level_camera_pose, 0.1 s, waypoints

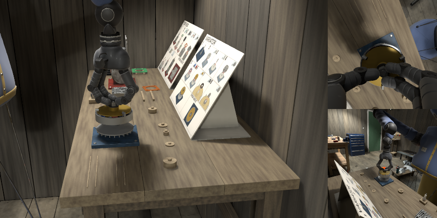R -149 343 1005, 1 100 0, -93 1 36, 6, tips 0 -17 158, 15 15 160, -15 9 160. Base. Camera 456, 0 34 94, 100 0 0
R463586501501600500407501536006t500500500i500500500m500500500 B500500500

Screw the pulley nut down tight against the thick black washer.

R463586501501600500414501551000t500510495i500490494m500492495 B500500499
